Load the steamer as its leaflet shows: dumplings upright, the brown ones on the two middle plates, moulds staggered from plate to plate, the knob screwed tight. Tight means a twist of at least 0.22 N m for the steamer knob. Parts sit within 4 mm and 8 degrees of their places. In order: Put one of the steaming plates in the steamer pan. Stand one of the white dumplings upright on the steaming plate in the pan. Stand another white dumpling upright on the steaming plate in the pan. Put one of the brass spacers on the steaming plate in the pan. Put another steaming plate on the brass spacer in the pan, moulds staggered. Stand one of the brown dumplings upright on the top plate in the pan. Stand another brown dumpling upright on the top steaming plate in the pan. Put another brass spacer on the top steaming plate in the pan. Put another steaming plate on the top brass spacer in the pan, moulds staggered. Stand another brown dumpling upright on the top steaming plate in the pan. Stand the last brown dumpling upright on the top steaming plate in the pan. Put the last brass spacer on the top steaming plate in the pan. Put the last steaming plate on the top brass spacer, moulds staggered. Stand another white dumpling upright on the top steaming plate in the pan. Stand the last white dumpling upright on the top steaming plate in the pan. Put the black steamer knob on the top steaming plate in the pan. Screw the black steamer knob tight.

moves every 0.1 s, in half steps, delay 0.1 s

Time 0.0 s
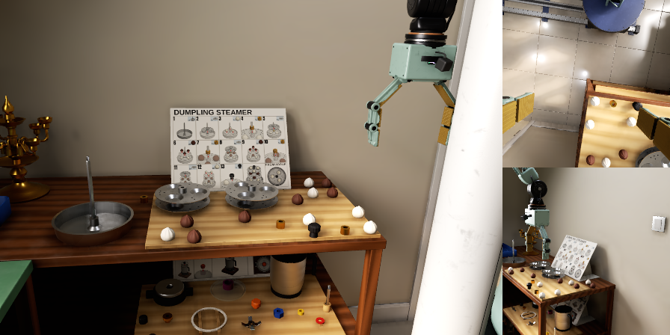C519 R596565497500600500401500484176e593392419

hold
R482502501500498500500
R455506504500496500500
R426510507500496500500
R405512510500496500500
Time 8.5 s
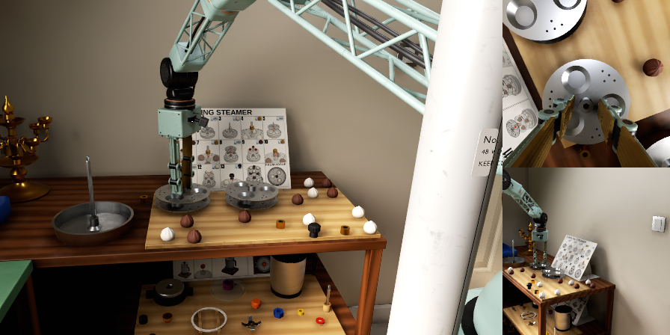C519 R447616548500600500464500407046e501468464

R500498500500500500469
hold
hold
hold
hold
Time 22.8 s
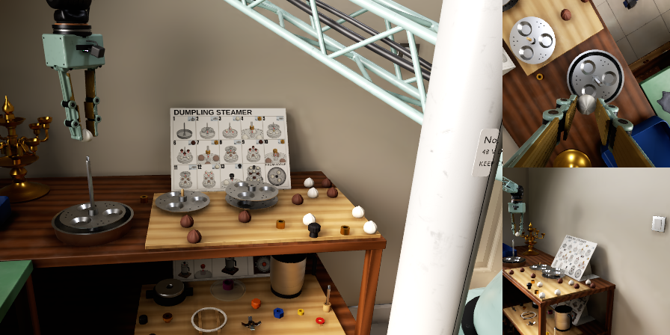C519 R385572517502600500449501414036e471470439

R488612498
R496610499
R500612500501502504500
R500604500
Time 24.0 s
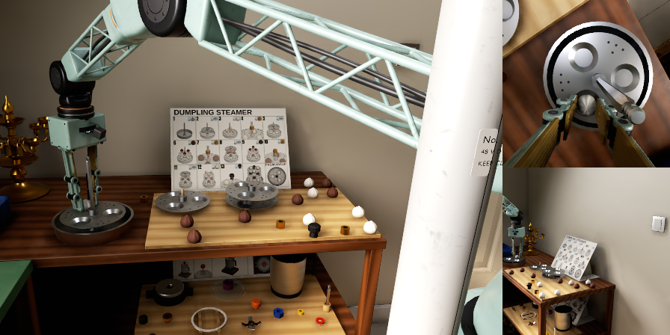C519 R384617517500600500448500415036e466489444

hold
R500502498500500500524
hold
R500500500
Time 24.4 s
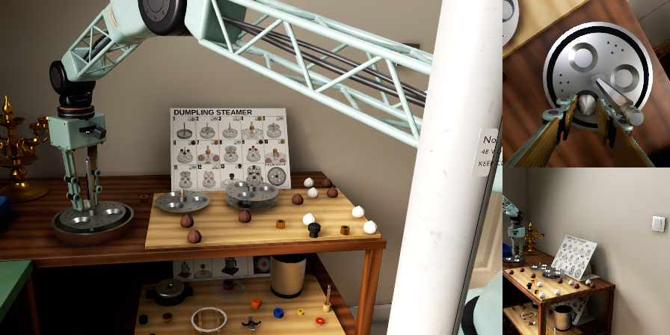C519 R384617517500600500448500415039e466489444

hold
hold
hold
R500494500
R500470500500504500500
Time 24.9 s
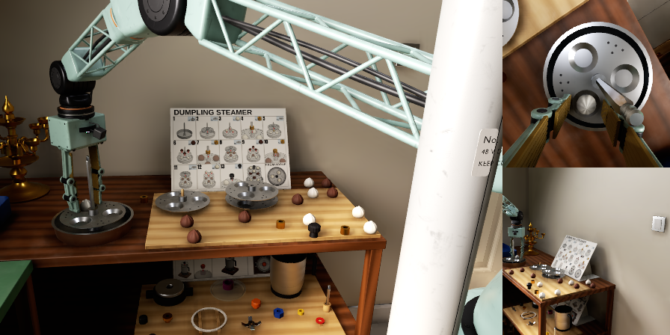C519 R384617517500600500448500415060e466489444

R500440500500506500500
R500410500500508500500
R500396500498510498500
R500390498498512498500
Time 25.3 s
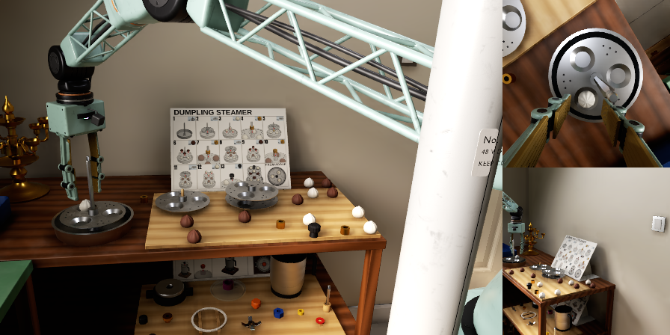C519 R384605517499600501445500417060e468481442

R502392500498512498500
R508390499498510500500
R518396501498510500500
R545408500498512498500
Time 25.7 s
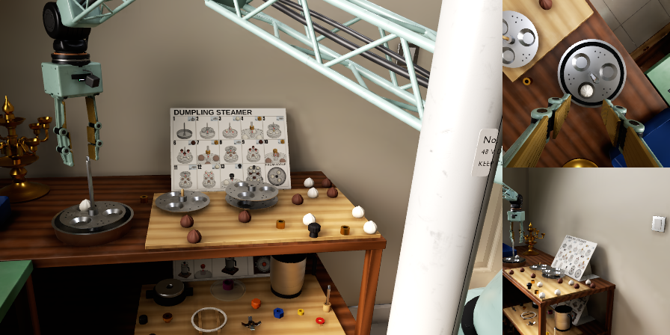C519 R385578517499600501437500422060e473467439

R569426500498512498500
R591456502498512500500
R605488502498512498500
R608514501498512498500
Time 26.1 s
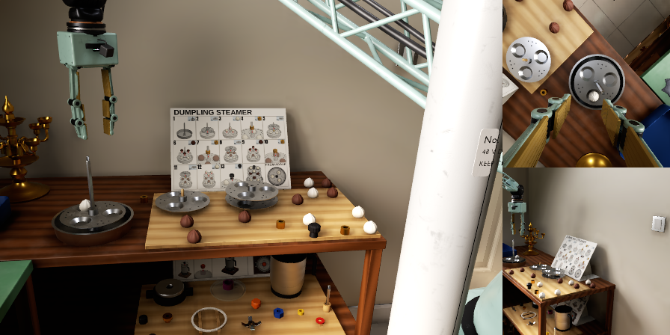C519 R398564517499600501431500428060e482451437

R608524501498512498500
R608528501496510497500
R605530502496510497500
R605530502498512498500
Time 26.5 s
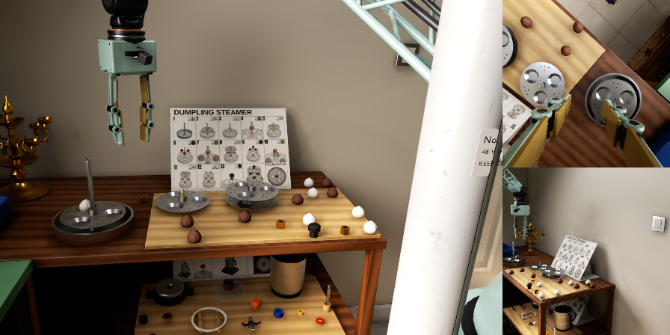C519 R425570517498600500424499435060e499435437

R606530500499512496500
R606530500499512496500
R603530502498512498500
R606530500498510498500
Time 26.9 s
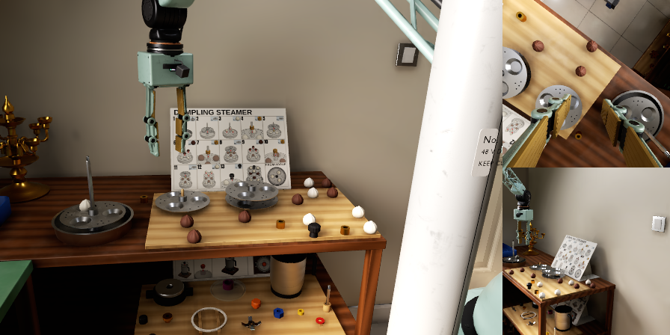C519 R448577517499600500418499442060e511427439

R606530500499510496500
R606530500499512496500
R605532502501512496500
R606530500500512498500
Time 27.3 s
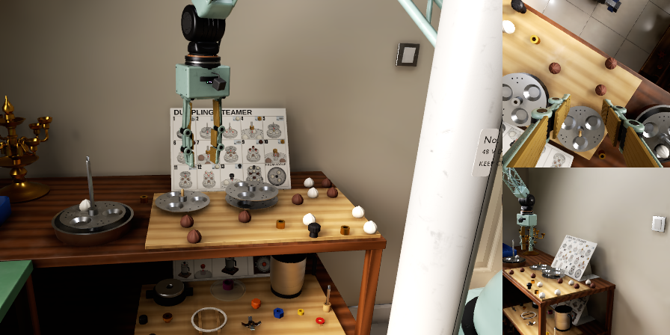C519 R472584518499600500413499450060e522423441

R604530500498512498500
R605532502499510496500
R606532500499510496500
R606530500500512498500
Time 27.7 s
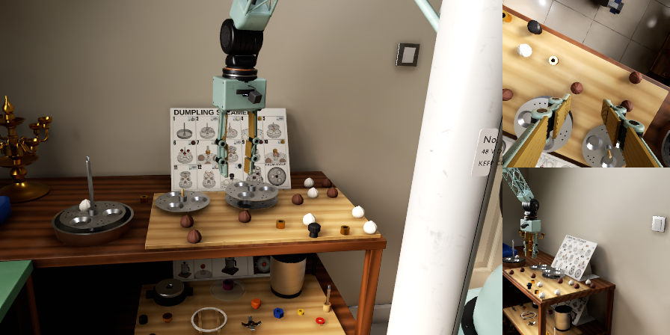C519 R495591518499600500410499457060e533421445

R605530502500512498500
R604530500499512496500
R604532500499512496500
R601536501501510496500
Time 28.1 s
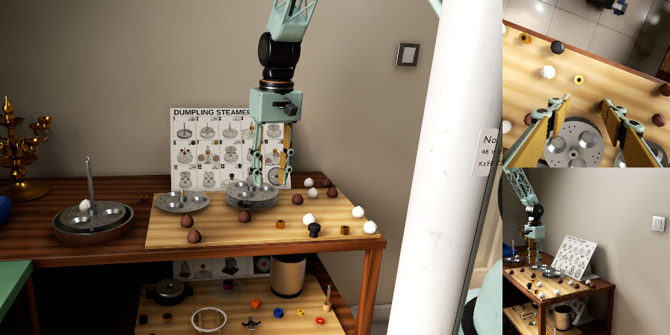C519 R516597518499600500406499465060e543421449

R597538501500510498500
R581540500500512498500
R565540501501512496500
R538534501501508496500
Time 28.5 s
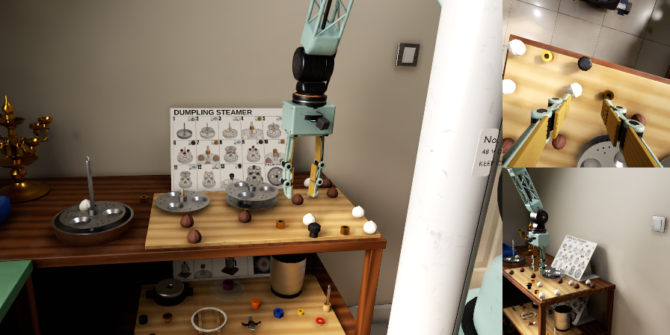C519 R537606518498600500404498473060e554423455

R518524499501504496500
R504514499
R500504500500502498500
R500500500
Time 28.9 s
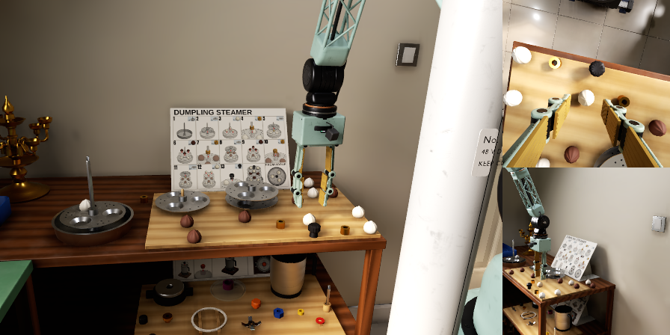C519 R542612518499600500403499477060e556426458

hold
R498504500
R500520500
R502538500
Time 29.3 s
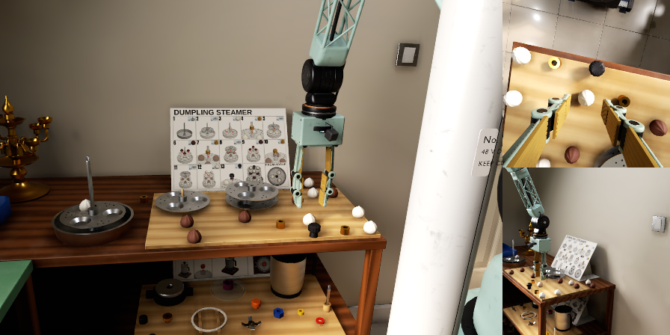C519 R542612518500600500402500478060e556427460

R502548500
R500546500
R500534500
R500520500
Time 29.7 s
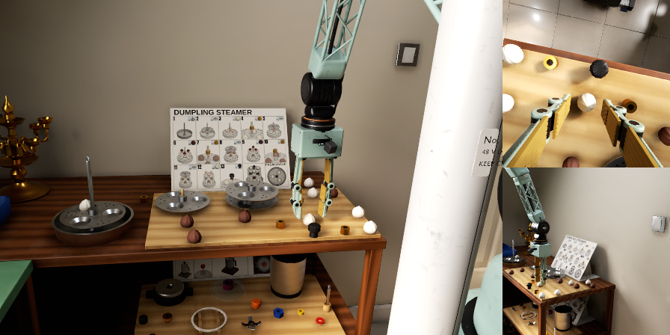C519 R542622518500600500402500478060e555434465

hold
hold
hold
R500500500
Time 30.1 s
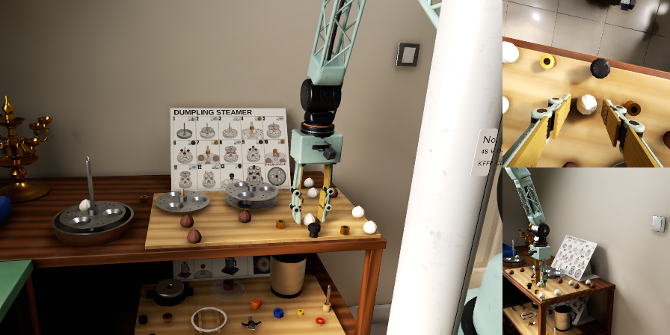C519 R543624518500600500402500478060e555435465

hold
R500500500500500500472
hold
hold
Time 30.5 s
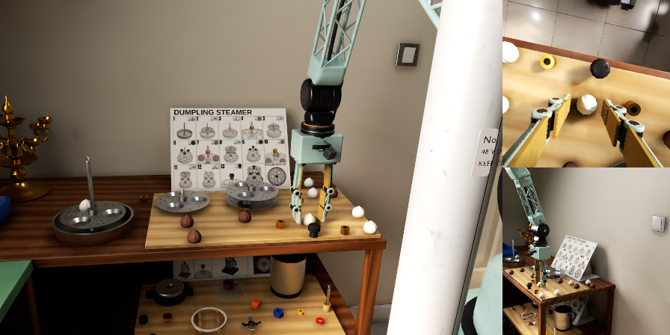C519 R542624519500600500402500478057e555434465

hold
hold
hold
R500494500
R500484500500500500494
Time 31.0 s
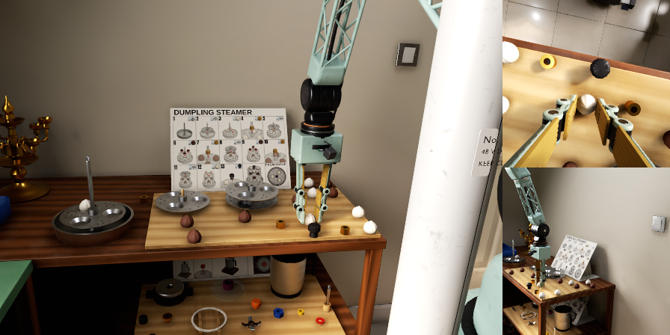C519 R542624518500600500402500478036e555434465

R500468500
R500454500
R500452500
R500464498
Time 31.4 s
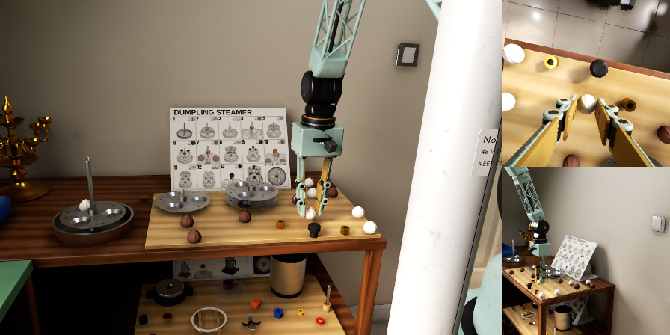C519 R543616518500600501402500478036e556428460

R500480500
hold
hold
hold
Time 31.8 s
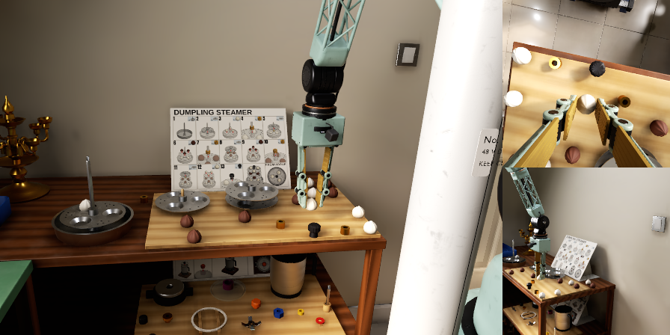C519 R543612518500600500402500478036e556426459

hold
R475488492
R449478481
R424480470500502498500
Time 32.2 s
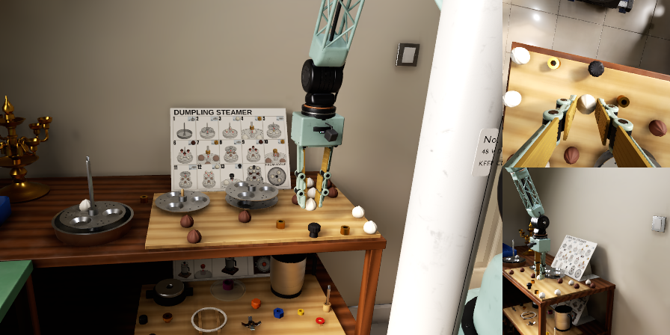C519 R541611518499600500402499478036e555426458

R409490466
R401496464
R401496462498502502500
R401498462
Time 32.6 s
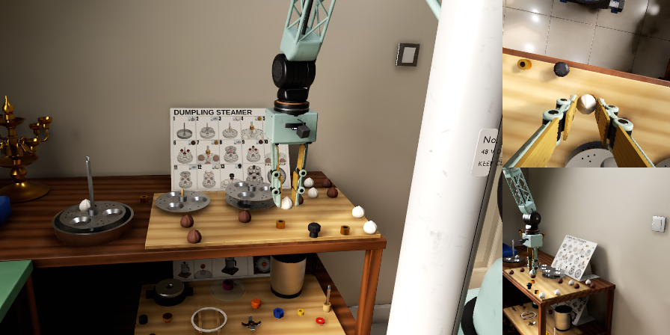C519 R519608509501600501402502479036e538423450

R399500462497502504500
R399500464499502504500
R398500466499502504500
R400500470
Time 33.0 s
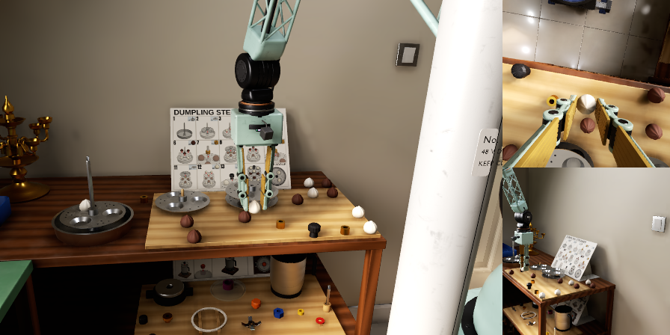C519 R499608502502600501402502481036e528424446

R397500474499502504500
R395500475
R396500478499502504500
R395502484
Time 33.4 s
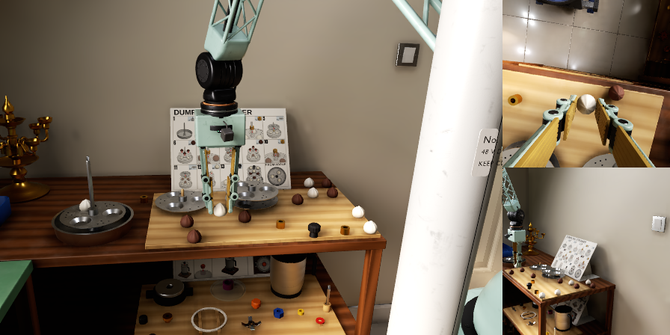C519 R477608496501600501402502482036e514426440

R395500488499502504500
R392500491499502504500
R393500496
R394500500499502504500
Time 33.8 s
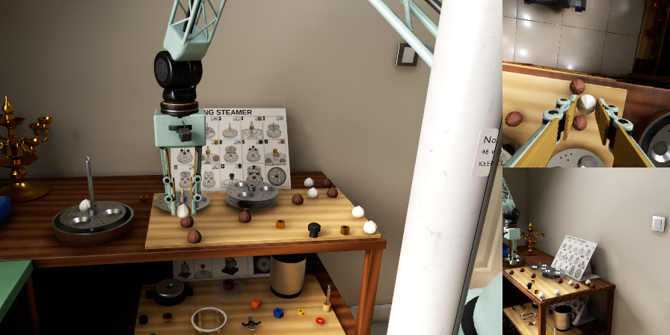C519 R450608492501600500401501484036e498434435

R394500500
R393502506501502504500
R395502508
R393502510501502504500
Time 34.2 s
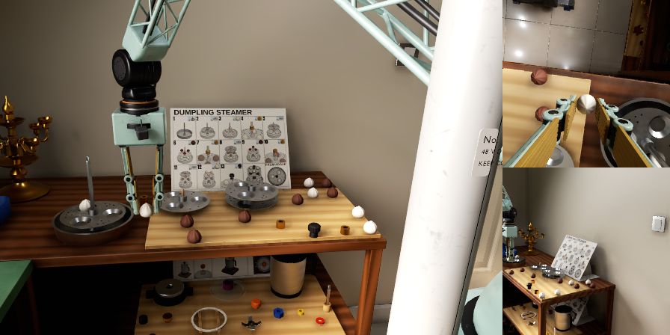C519 R427608493502600499401501486036e486444433

R393502508
R395504508501502504500
R397506510503502505500
R405510510503502505500
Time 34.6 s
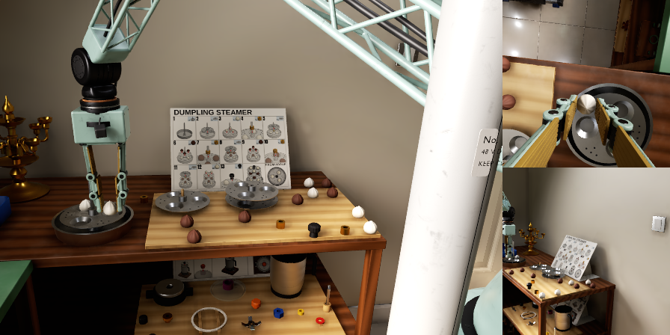C519 R406608494502600499401502487036e477454433

R419516508
R446528507
R473538505
R491536503
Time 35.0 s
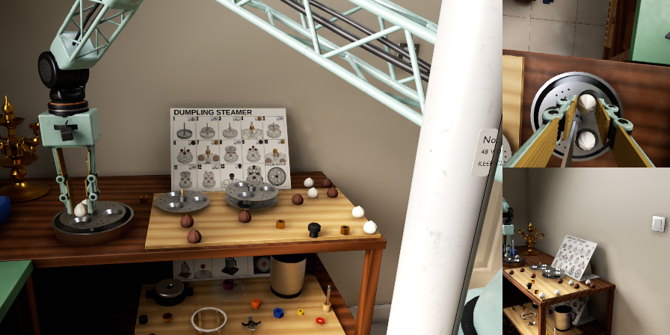C519 R388612495502600499401502488036e466469433

R502526502
hold
hold
R500500500
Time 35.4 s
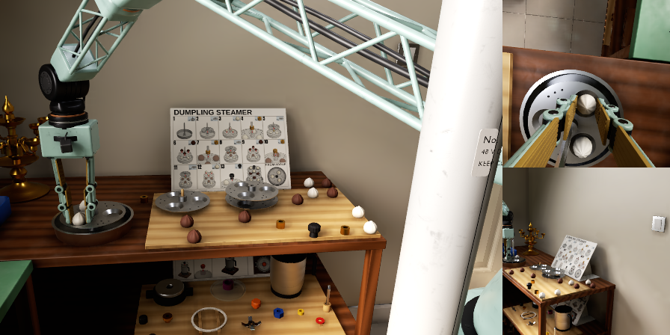C519 R388617496500600500401500488036e466470433

R500502500
hold
hold
R500500500500502500500
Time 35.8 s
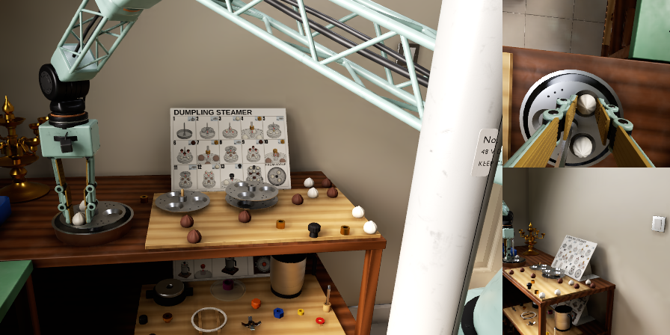C519 R388617496500600500401500488036e466470433

R500500500500502500524
hold
hold
hold
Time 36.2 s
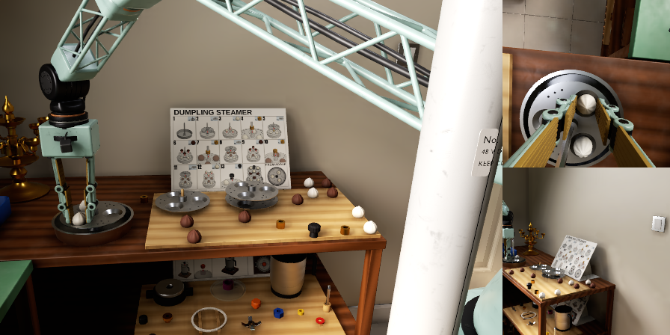C519 R388617496500600500401500489043e466470433

hold
hold
R500484500500498500500
R500454500500496500500
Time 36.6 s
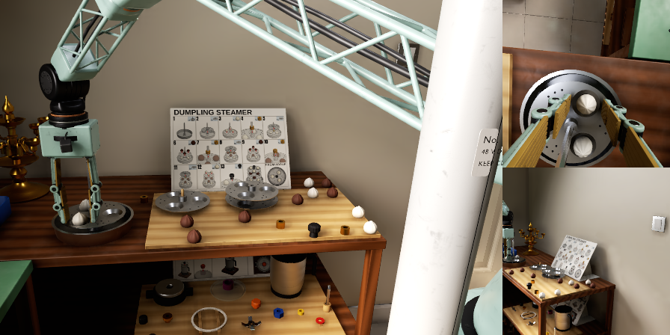C519 R388617496500600500401500489060e466470433

R500422500500496500500
R500404500500494500500
R502394500498492498500
R506390501498492498500
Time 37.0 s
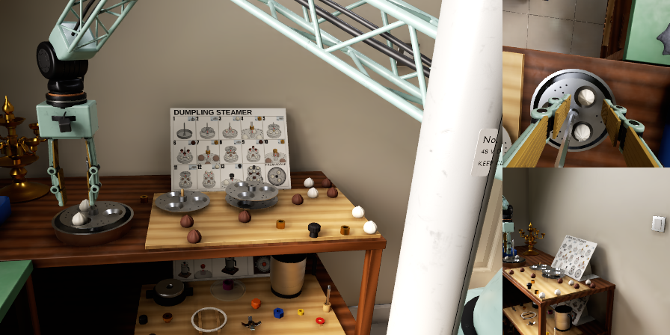C519 R388599496499600501401499484060e471458430

R515394507498494498500
R530398513498494498500
R553414521498492500500
R576438530498492500500
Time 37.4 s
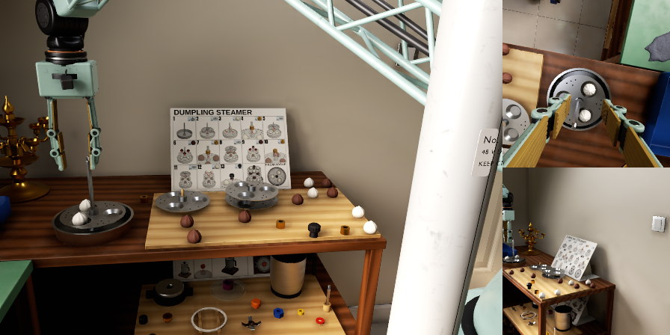C519 R391578497499600501402500480060e476449428

R591464538498492498500
R598492542498492498500
R602508542498494498500
R602512542498494498500
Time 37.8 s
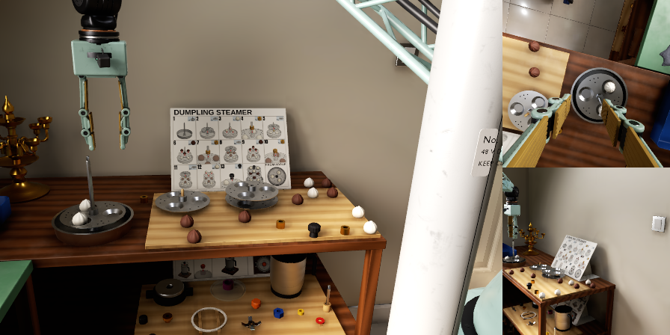C519 R413570506499600501404499473060e492435431

R602514542499492496500
R603516540501492496500
R600518542500494498500
R600516544500494498500
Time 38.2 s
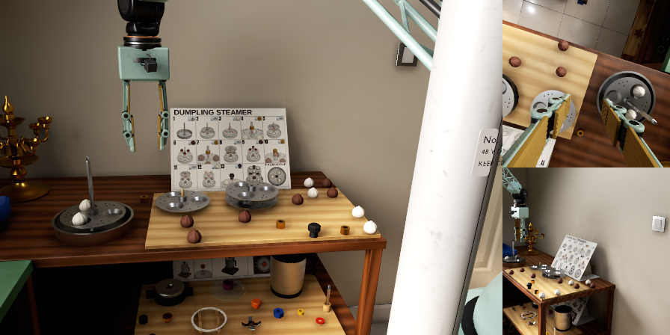C519 R435573515499600500406499467060e504431437

R600516546500492498500
R598516545501492496500
R597516549501492496500
R597518551501492496500
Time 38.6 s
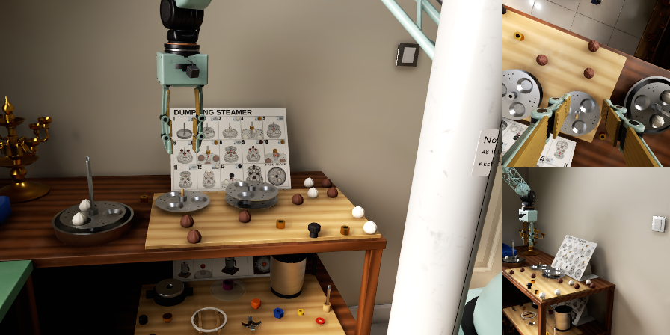C519 R457577526499600500408499462060e515429444

R596518553500494498500
R592518555500494498500
R591518559500492498500
R591516561502492498500
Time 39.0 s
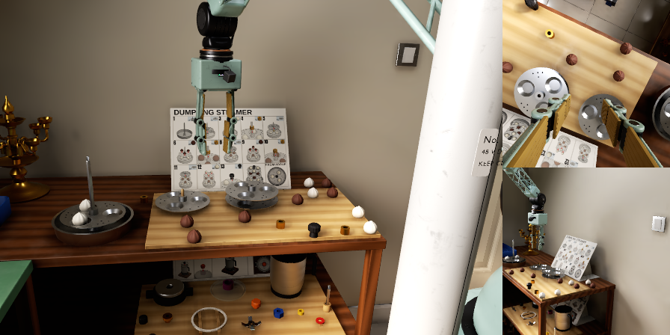C519 R478581538499600499410499456060e526431452

R591516563502494498500
R588516564502494498500
R586518566503492496500
R584516565503492496500
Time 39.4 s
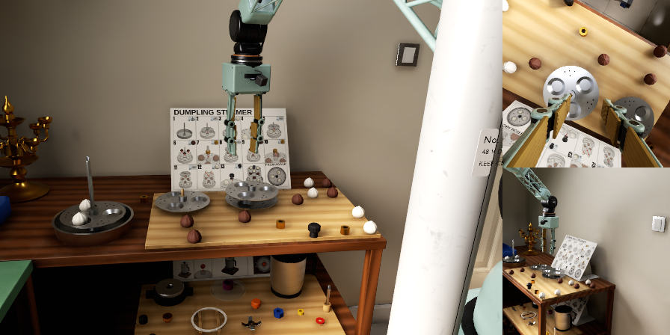C519 R498585552499600499413499451060e537437462

R584516567502494498500
R583518571502494498500
R581518573502492498500
R581518573502492498500
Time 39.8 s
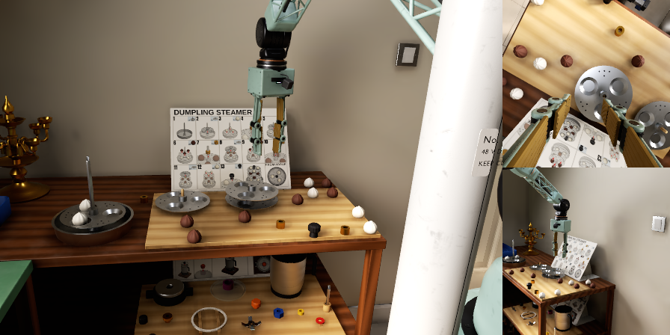C519 R514588565499600499415499447060e544443469

R580518575504494499500
R580518575504494499500
R579522573504492499500
R577530572504492499500
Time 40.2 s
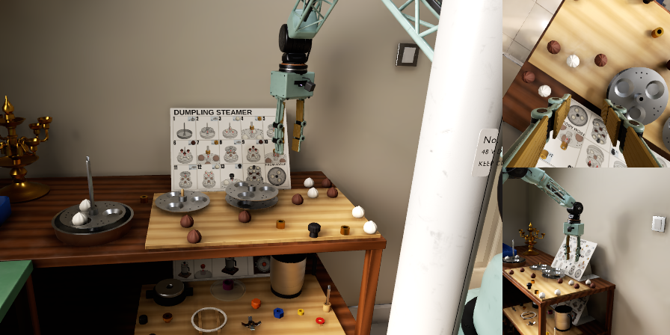C519 R532591581500600499418499442060e554455479

R571542567504494499500
R566558562504494499500
R551570547504492499500
R531574532504492499500
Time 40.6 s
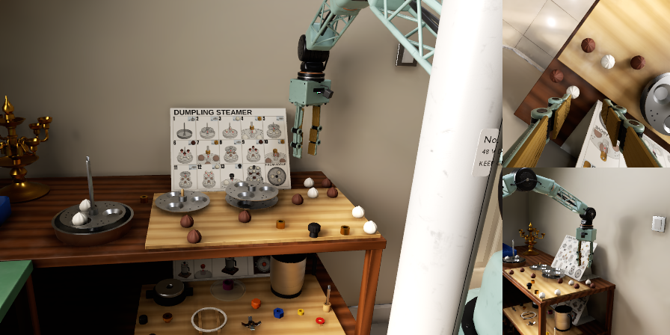C519 R550602598499600498422498437060e565476491

R513560517504494499500
R505544507
R500524502504498499500
hold
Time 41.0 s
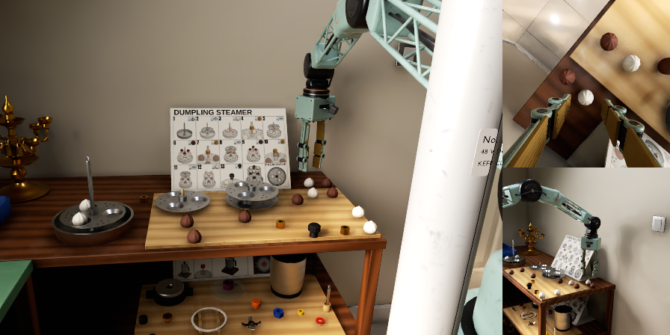C519 R553614601500600499425499434060e566484494

hold
R500498500
hold
R500512500
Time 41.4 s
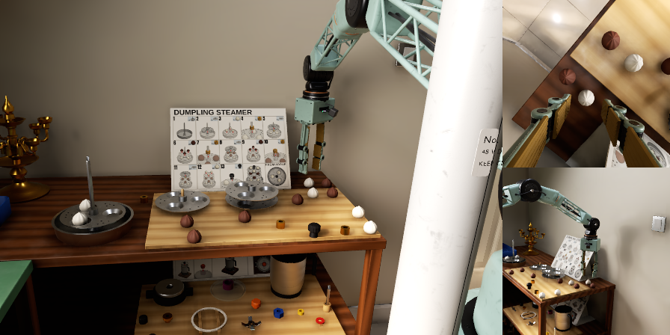C519 R553615601500600500425500433060e566483493

R500530500
R500546500
R500548500
R500538502
